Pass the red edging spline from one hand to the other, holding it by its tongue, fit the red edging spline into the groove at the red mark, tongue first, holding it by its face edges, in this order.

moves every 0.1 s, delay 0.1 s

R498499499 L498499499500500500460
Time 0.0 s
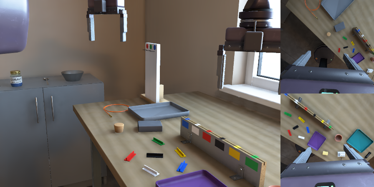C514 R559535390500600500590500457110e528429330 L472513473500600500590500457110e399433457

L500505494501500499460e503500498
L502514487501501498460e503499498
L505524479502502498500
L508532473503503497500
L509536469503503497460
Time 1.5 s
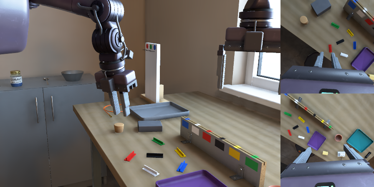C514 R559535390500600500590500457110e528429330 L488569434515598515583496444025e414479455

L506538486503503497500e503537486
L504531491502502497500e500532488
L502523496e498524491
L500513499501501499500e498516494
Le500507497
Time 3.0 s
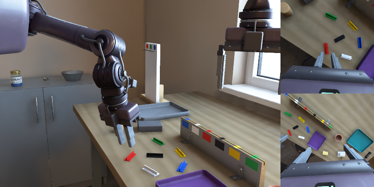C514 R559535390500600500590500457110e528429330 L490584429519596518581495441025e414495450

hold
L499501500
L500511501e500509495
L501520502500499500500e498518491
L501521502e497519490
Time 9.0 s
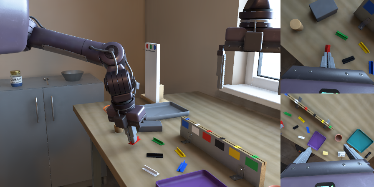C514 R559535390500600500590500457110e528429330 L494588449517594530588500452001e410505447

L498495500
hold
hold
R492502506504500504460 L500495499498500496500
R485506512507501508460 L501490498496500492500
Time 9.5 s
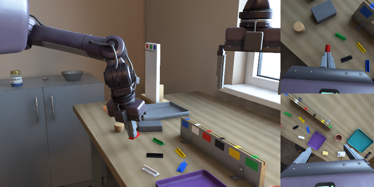C514 R557536392495600504590506457110e528430330 L494585449520594528588495452001e409505448

R481507516509501511460 L501489498495500489500
R480508517510501512500 L502489497494501486500e473501519
R480508518511501512460 L502489497493501484500e469501519
R479508517511501513460 L502488497492501484500e468502516
R479508517510502513464 L502488496492501484500
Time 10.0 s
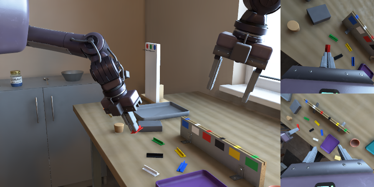C514 R547540401474594521585532458069e532441325 L496580448543589518583469453001e393506458

R479507518510502512500 L502488496493502484500
R479507518511501512500 L502488496493502483500
R479506517511501513500 L502487496492501483500
R480506517510501513500 L501487496492501484500e475504503
R480505517510501512500 L502487496493501484500e478504502
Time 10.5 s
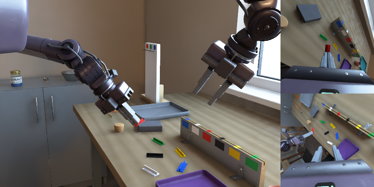C514 R537544412453579539572560465034e535454322 L498573446569572505567439458001e376508462

R480506516511502512500 L502487495493501484500
R480505517511502513500 L501486495493501484500
R479504517511501513500 L500486496493501484500
R479504517510501512500 L501487496492501483500
R480503517510501512500 L501487496492501483500
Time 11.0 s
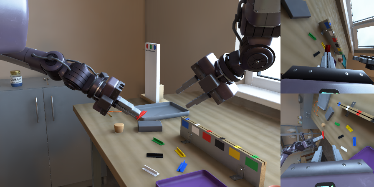C514 R526548422437556554554581478034e536468322 L499566443588548495544416467001e365513459

R480503517511502512500 L500486495493501484500e491508493
R480503517511502513500 L499486495493501484500e493508493
R480502516510501513500 L499486495493501484500
R480501516510501512500 L499486496493501484500
R481501517511502512500 L499486495492501484500
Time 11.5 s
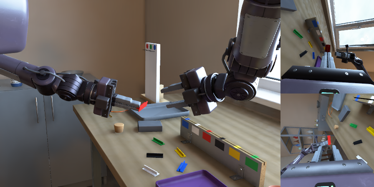C514 R514550432428525565529596496034e535485324 L499558441598515488512403481001e360519454

R482500516510502512500 L499487494492501483500
R483499515509501511500 L499487495493500484500
R485499513506501507500 L498488495494500486500
R487500509503501503500 L498489496495501487500
R492499505 L498493497497501492500
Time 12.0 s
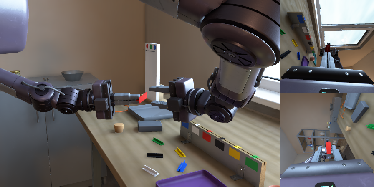C514 R507550439427506568515599507034e531499327 L499552439598488487487401491001e361526446

hold
hold
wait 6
R497498498
hold
hold
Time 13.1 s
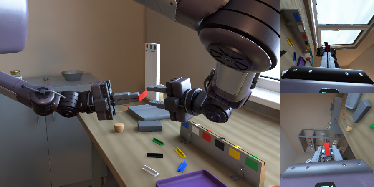C514 R506550439427506568515599507034e531499327 L499551438598486487485401492001e361527446

hold
R494499504500500500494
R489499508
R489499507501500500500
R492499505
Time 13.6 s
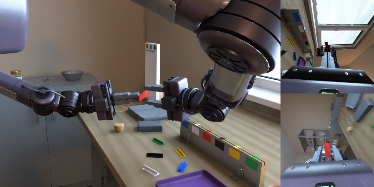C514 R504550442427506568515599507034e530501328 L499551438598486487485401492001e361527446

R495499503
hold
R498499499
R498499499500500500482
hold
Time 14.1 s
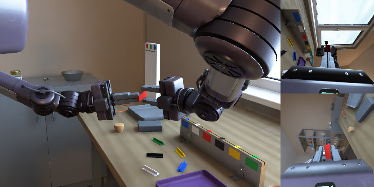C514 R502550443427506568515599508017e530502329 L499551438598486487485401492001e361527446

hold
hold
R499498499500500500492
hold
hold
L498500500500500500523
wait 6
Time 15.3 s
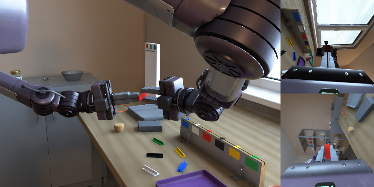C514 R502550443427506568515599508017e530502329 L499551438598486486485401492004e361527446

hold
hold
hold
R499499499 L498499499
R505499494500499498500 L491500500e496497503
R512500490500498496500 L483501502e489496504
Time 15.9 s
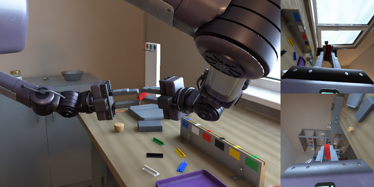C514 R504550442427506568516598508017e530501329 L498552439598486487485401493024e360526446

R515501490499496490500 L478501503e484496502
R516501492498494485500 L476502502e483496501
R517501494498493483500 L480502502
R518503495498493483500 L486502501
R519503496498493483500 L493500500
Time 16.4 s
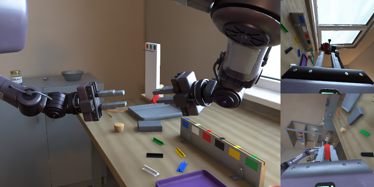C514 R514551438424528559540591509017e536491333 L487553440598486487485401492024e351524447

R519503497498493483500 L497499500
R518504499497493483500
R518504501497493483500
R518504502498493482500
R518505502498493482500
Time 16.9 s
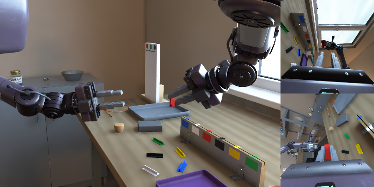C514 R525554438431554548566574513017e539487341 L487553440598486487485401492024e351524447

R518506502498493483500
R519507503498493483500
R519507504497493482500
R518508504497493482500
R517509505498493483500
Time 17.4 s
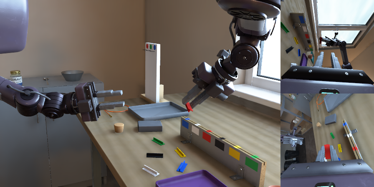C514 R538559441449578535586546522017e540485350 L487553440598486487485401492024e351524447

R517509505498493483500
R517511504498493483500
R516512504498493483500
R515514505498493482500
R513515504498494482500
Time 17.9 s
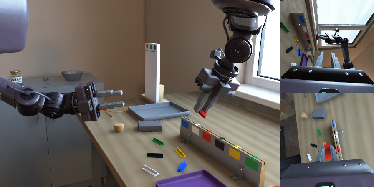C514 R547567444473592527593517534017e540484358 L487553440598486487485401492024e351524447

R510515503499494483500
R508515502499494485500
R504515500499496490500
R501513500499498495500
R499507499
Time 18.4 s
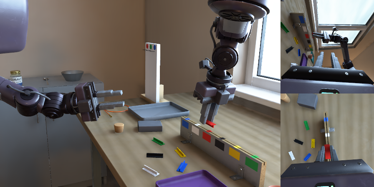C514 R551574445489597524591500541017e539486360 L487553440598486487485401492024e351524447

hold
R499499499
hold
hold
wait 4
R499503499
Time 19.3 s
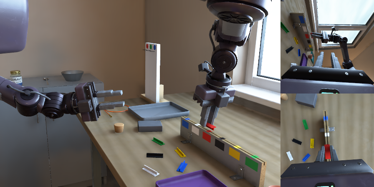C514 R551575445489597523591500541017e539486360 L487553440598486487485401492024e351524447

R500507499501500499500
R500507499
R500503499
R499501500
R500500500
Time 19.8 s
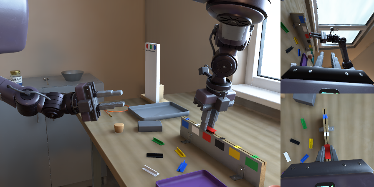C514 R551578445490597524591499541017e539487360 L487553440598486487485401492024e351524447

R500500501
R500501501
R499501500
R499501499
hold
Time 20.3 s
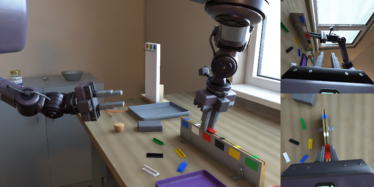C514 R552579445490596524591499541017e539488360 L487553440598486487485401492024e351524447

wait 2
R498499500500500500500
hold
R498501500
R499503499
R499503499
R499502499
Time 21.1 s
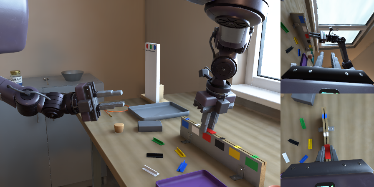C514 R552580445490596524591500541017e539488361 L487553440598486487485401492024e351524447

hold
hold
R499502499500500500519
hold
hold
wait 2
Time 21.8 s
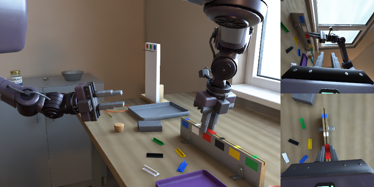C514 R552580445490596524591500541018e538488361 L487553440598486487485401492024e351524447

hold
R498496499
R498486498
R499476498
R500468497
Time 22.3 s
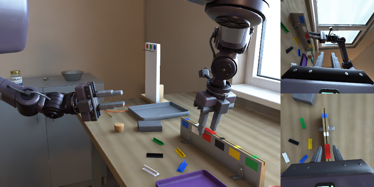C514 R552577445490596524591500541036e539486359 L487553440598486487485401492024e351524447

R501464495e504485494
R500467495e504486497
R499475496
R499486498
hold
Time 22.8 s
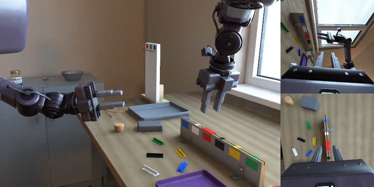C514 R552561443490596524591499540036e541480355 L487553440598486486485401492024e351524447

hold
hold
hold
hold
hold
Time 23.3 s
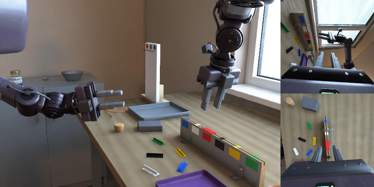C514 R552561443490596524591500541036e541480356 L487553440598486487485401492024e351524447

R499499499
hold
hold
hold
hold
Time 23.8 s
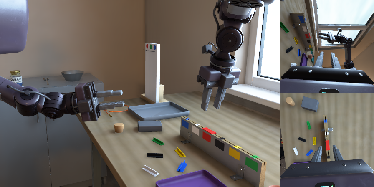C514 R553561443490596524591500541036e541480356 L487553440598486487485401492024e351524447

done
